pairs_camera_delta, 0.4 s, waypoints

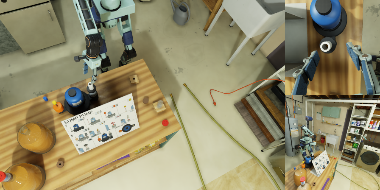R -318 -115 1254, -28 55 79, -64 -72 27, 70. Base. Camera 1388, 8 -40 -91

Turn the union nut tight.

position x=+3 y=-19 z=-1 rotation rx=-7.6 ry=-11.6 rz=-10.0 grip=+5 | base forward=+0 left=+0 turn_left=+0.0
